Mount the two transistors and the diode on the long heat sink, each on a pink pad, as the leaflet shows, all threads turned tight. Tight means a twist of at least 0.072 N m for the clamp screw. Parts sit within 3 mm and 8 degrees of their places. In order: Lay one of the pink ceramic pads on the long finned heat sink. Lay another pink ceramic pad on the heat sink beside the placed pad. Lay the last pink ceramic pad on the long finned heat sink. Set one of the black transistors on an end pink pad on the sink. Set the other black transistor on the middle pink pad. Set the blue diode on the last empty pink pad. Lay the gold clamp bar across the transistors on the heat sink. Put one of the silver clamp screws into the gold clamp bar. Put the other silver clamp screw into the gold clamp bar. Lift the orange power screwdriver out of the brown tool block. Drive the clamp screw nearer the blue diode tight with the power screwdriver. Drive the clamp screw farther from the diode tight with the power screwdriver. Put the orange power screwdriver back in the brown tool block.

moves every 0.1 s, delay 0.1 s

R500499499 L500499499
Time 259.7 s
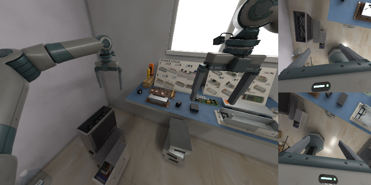C532 R571559323500600500599500485128e638506273 L455579387500600500599500485128e394526329

B502500499
B507499498
B515498496
B523497493
B530496490
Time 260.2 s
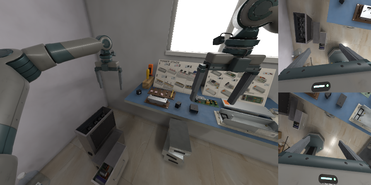C532 R572558324500600500599500485128e639506274 L455579387500600500599500485128e394526330

B536495488
B542495487
B547494485
B552493484
B555492483
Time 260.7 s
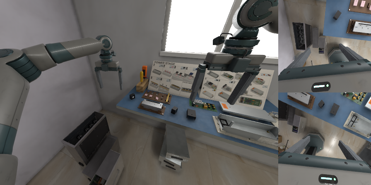C532 R572558324500600500599500485128e638506272 L455579387500600500599500485128e393526326

B558492482
B560492481
B561492481
B560492481
B558492481
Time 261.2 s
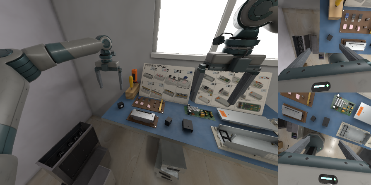C532 R571559323500600500599500485128e638506272 L455580387500600500599500485128e394526329

B556492482
B553493483
B549494485
B543495486
B537495488
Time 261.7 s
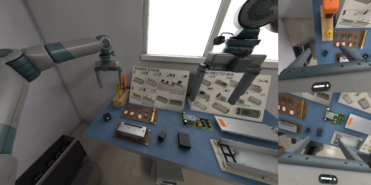C532 R571559323500600500599500485128e637506270 L455579386500600500599500485128e392526326

B531496490
B524497492
B517498495
R499499498 B509498497
hold
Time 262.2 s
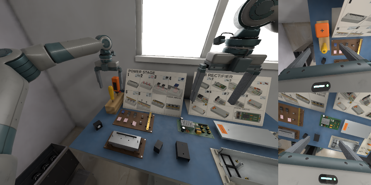C532 R571559323500600500599500485128e638506271 L455579386500600500599500485128e393526328

hold
hold
hold
hold
hold
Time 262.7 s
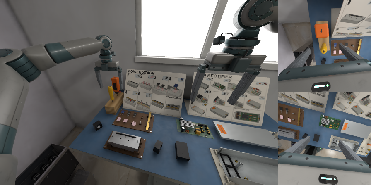C532 R571559323500600500599500485128e638506273 L455579387500600500599500485128e394526329

hold
hold
R508499497 L501503487
R517499497 L503507474500501500500
R526500495 L505513457500502500500
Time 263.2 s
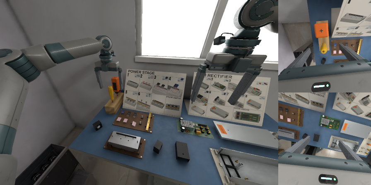C532 R574559323500600500599500485128e640507271 L455581384500600500599500485128e392527328

R529499495 L507515445500503500500
R522500495 L512519438500504500500e480504489
R512499497 L519521437e488503493
L530522441499504500500e501501501
L540523447499504499500e514501509
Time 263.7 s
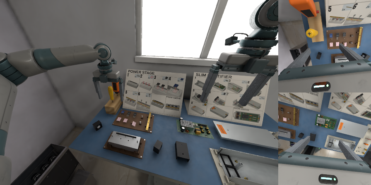C532 R581559322500600500599500485128e644510268 L461588361499600501598501481128e385528325

L550522455499504499500e528499517
L555521462499504499500e538498522
L553518470
L546515476499503500500
L530510484
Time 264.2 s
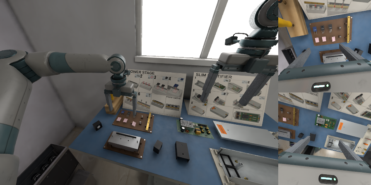C532 R581559322500600500599500485128e644510268 L482597346499600500597501476128e398527332

L515505491500501499500
hold
hold
hold
hold
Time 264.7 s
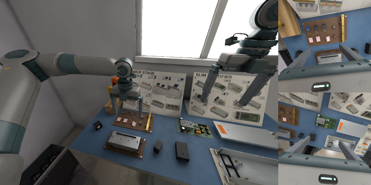C532 R581559322500600500599500485128e644510268 L486599344500600500597500475128e402527334

hold
hold
L499498499
R499498498
hold
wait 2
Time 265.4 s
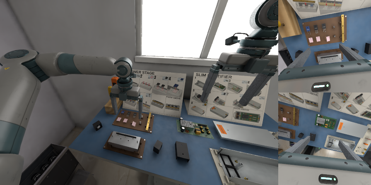C532 R581559322500600500599500485128e644510268 L486598344500600500597500475128e401527334

L495507506500500500460
L490516513500500500460
L484528522500499500460
L481536525500499500460
L484538521500500500460
L490534513500500500482
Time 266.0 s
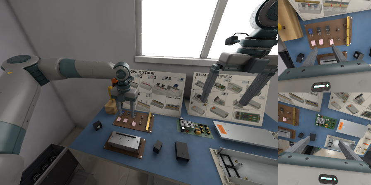C532 R581559322500600500599500485128e644510268 L481608351500600500597500476039e397535334

L495522506
L498511501
hold
hold
hold
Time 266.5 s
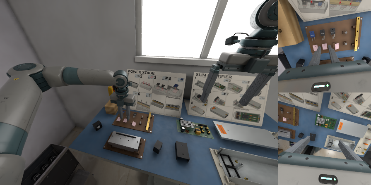C532 R581559322500600500599500485128e644510268 L479615353500600500597500476032e397539335

L500505500e502500501
L500510500501500500500
L500513499
L500512499
L500508499
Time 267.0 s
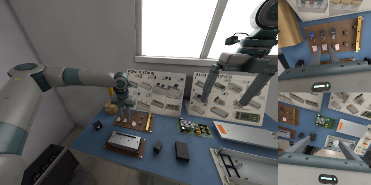C532 R581559322500600500599500485128e644510268 L479618353500600500597500476032e397540335

L500504499
hold
hold
L499499499500500500484
hold
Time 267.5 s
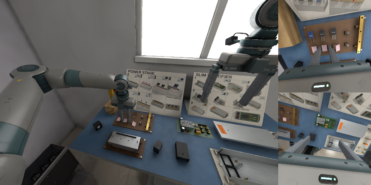C532 R581559322500600500599500485128e644510268 L479620353500600500597500476030e397541335

hold
L500499499500500500492
L500497499
L500488498
L499476495
L497465483
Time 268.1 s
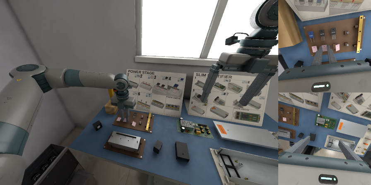C532 R581559322500600500599500485128e644510268 L479617353500600500597500476021e397539335

L494461469
L492467453e487478487
L489478442e486482487
L488489436e486486488
L489497438
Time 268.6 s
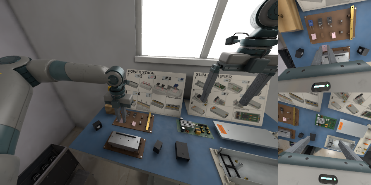C532 R581558322500600500599500485128e644510268 L477606338500600501597500476021e393532331

L491506449
L493513463
L496512479
hold
hold
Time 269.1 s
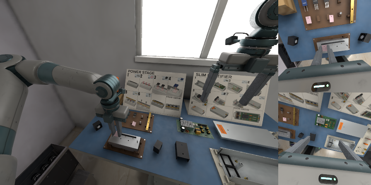C532 R581558322500600500599500485128e644510268 L474609321500600501597500476021e390531329

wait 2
L500500499
L500501499
L500502499
L499504499500500499500
L499506499
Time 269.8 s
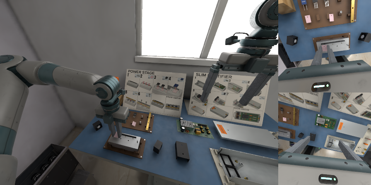C532 R581558322500600500599500485128e644510268 L474609321500600500597500476021e390531329

L499507499
L500507499
L500506499
L500506499
L500506499
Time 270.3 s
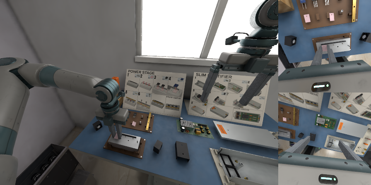C532 R581558322500600500599500485128e644510268 L474612321501600500597500476021e390533330

hold
hold
hold
L500499499
hold
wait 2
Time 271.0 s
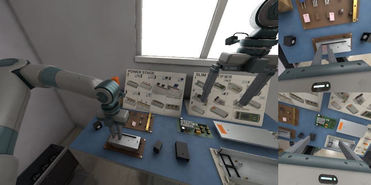C532 R581558322500600500599500485128e644510268 L474613321500600500597500476021e390534330

L499499499500500500510
L499500499500500500503
L499499499
L500494499
L501488499
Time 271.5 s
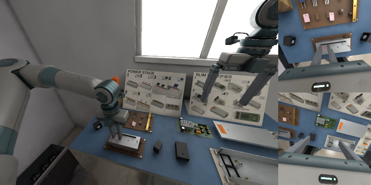C532 R581558322500600500599500485128e644510268 L474613320500600500597500476024e390534330

L501479502
L499476509
L496482527
L492492544
L490502558
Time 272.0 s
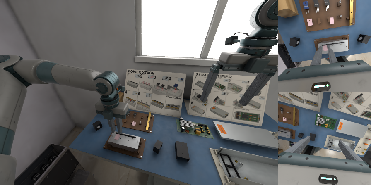C532 R581558322500600500599500485128e644510268 L473606328501600500597499476024e388531328

L488509563500500500508e495513501
L489513563e500514504
L490517557
L492521544
L494522529
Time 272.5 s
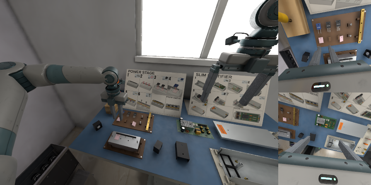C532 R581558322500600500599500485128e644510268 L469611352501600499597499476032e387538329

L497517515
hold
hold
hold
hold
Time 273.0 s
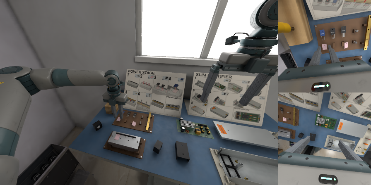C532 R581558322500600500599500485128e644510268 L469616356501600500597499476032e387541330

L499504499501501501500
L499508499
L500511499
L500511499
hold
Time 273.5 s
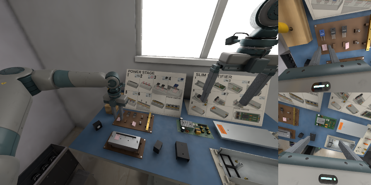C532 R581558322500600500599500485128e644510268 L468618356500600500597500475032e388541331

hold
hold
L500500499500500500484
hold
hold
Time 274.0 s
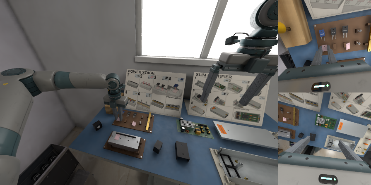C532 R581558322500600500599500485128e644510268 L468620356500600500597501475021e388543331

hold
L500498499500500500492
L500489498
L501478496
L505466486
L509462474e503476496
L515467460
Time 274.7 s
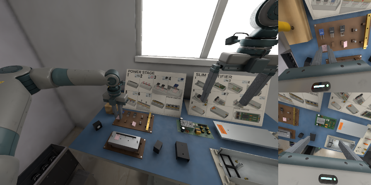C532 R581558322500600500599500485128e644510268 L470611353500600501597500475021e388538330

L519478449
L522487443
L523493441
L523497441
L521501444e525488509
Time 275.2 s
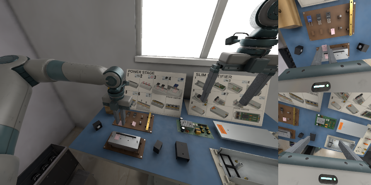C532 R581558322500600500599500485128e644510268 L477605333499600501597501475021e393531331

L517507455e523492509
L511512469
L506512483
hold
hold
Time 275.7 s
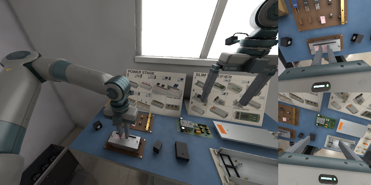C532 R581559322500600500599500485128e644510268 L483609318499600500597501475021e401529334

L500500498500499500500
hold
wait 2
L499500499
L499501499500500499500
L499503499
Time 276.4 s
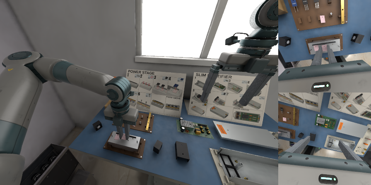C532 R581559322500600500599500485128e644510268 L483609318499600500597501476021e402529334

L499505500
L499506500
L499506500
L499507499
L499507499
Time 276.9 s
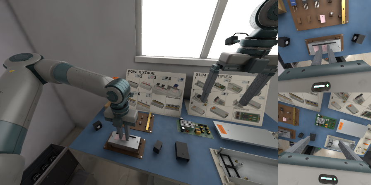C532 R581559322500600500599500485128e644510268 L483611318500600500597500476021e401530335

L500507498
L500504499
hold
L500499499
hold
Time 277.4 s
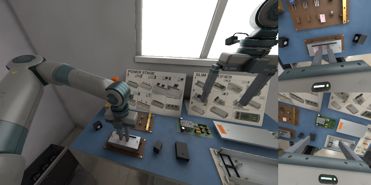C532 R581559322500600500599500485128e644510268 L483613318500600500597500476021e401532335

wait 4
L499500499500500500510
L499500499500500500503
L499498499
L499492499
L500484500
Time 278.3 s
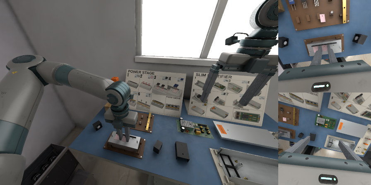C532 R581559322500600500599500485128e644510268 L483613318500600500597500476024e401531335

L501477502
L502476507
L507483523
L512493538500499500500
L516503550
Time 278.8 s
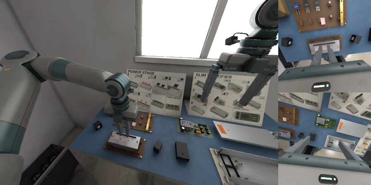C532 R581558322500600500599500485128e644510268 L485605323500600500597500476024e402528334

L518510554500499500508
L518515552e517516512
L515519546501499500500e517515511
L511521534
L507521522
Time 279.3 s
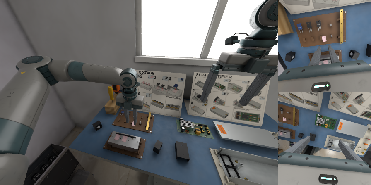C532 R581559322500600500599500485128e644510268 L491610342500600499597500477032e407533338

L503514511
hold
hold
hold
hold
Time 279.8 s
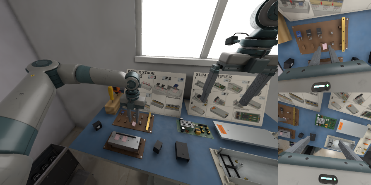C532 R581559322500600500599500485128e644510268 L493615348500600500597500477032e409537339

L503499507500499499468
L506499513
L506499513
L504501508
L503507507
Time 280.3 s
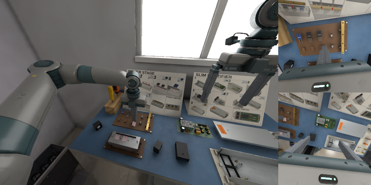C532 R581559322500600500599500485128e644510268 L495615351501600500598499478000e411538340

L504514509
L504519509
L502519505
L500513498
L498506492
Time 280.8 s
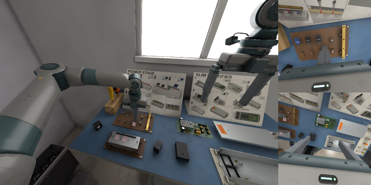C532 R581559322500600500599500485128e644510268 L496621354500600499598500478000e412542342

L497501489
L497499488
L497499488e498498499
L497497489e500496499
L498485493e498488497
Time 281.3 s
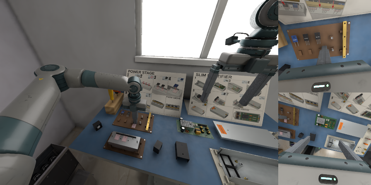C532 R581559322500600500599500485128e644510268 L495622350501600500598499478000e411541341

L498474496e499485496
L496475492
L492484484
L490494480
L491498481500500500532
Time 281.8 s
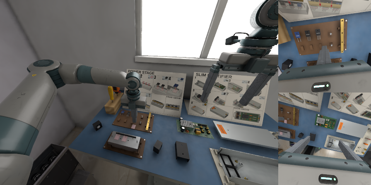C532 R581558322500600500599500485128e644510268 L494615347501600500598499478000e410537340

L494499487
hold
hold
hold
hold
L501507500500503500500
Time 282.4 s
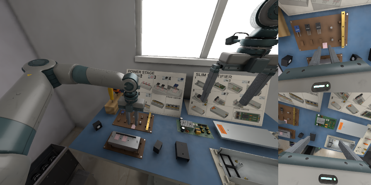C532 R581558322500600500599500485128e644510268 L492615343501600500598499478032e407536339

L502515501500505501500
L502521501500505501500
L501520500
L500513499
hold
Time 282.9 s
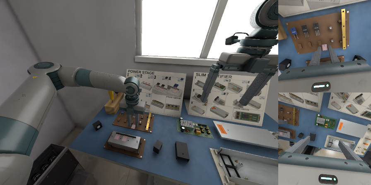C532 R581558322500600500599500485128e644510268 L493621343500600500596500473032e409540340

L499501499
hold
L499500499500500500484
hold
hold
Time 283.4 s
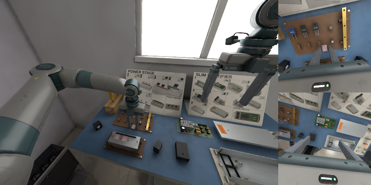C532 R581558322500600500599500485128e644510268 L493622343500600500596500473021e409541340

hold
L499498499500500500492
L499489499
L499478497
L500464490
L500457480e499472493
L500461464500499500500e501470492
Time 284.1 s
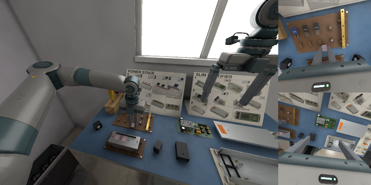C532 R581558322500600500599500485128e644510268 L493615341500600500596500473021e408535339

L500470451
L500484443499498500500
L500494444
L499505455
L499512467499499500500
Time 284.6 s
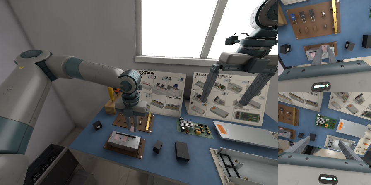C532 R581558322500600500599500485128e644510268 L493606322500600501597500475021e411527337

L499512481
hold
hold
hold
hold
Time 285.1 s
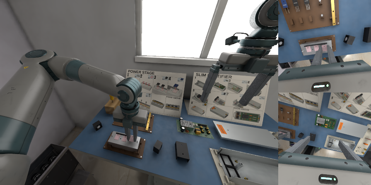C532 R581558322500600500599500485128e644510268 L493609316500600500597500476021e412528338

hold
L500501499
L500503499
L500505499
L499506499
L499507499
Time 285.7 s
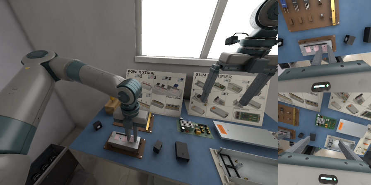C532 R581558322500600500599500485128e644510268 L493610316500600500597500476021e413528338

L499507500
L499507500
L499505499
L499503499
hold
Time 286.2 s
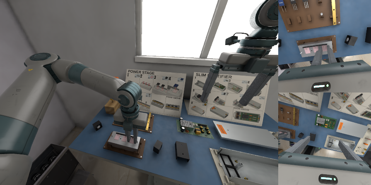C532 R581558322500600500599500485128e644510268 L493613316500600500597500476021e413531339

hold
L499500499500500500510
L499500499500500500503
L499498499
L498492499
L498484501
L498476503
L496475512
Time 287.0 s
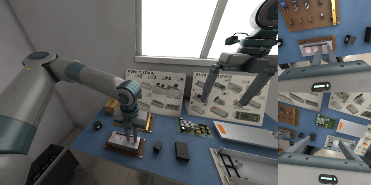C532 R581558322500600500599500485128e644510268 L492609316500600500597500476024e412528338

L494482528e485496494
L491491544e481504495
L489499555
L488504560
L488506562501501500500
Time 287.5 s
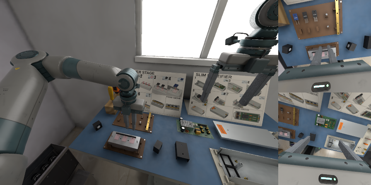C532 R581558322500600500599500485128e644510268 L490606333500600499597500476024e405530336

L488506562
L488507562
L488508561501500500506e499512503
L489511558
L490514550
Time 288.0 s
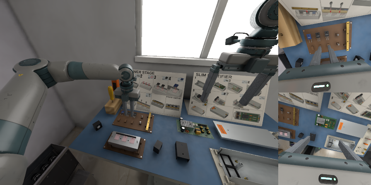C532 R581558322500600500599500485128e644510268 L485608356500600499597499475030e403535337

L493519536
L495519522
L498513510
hold
hold
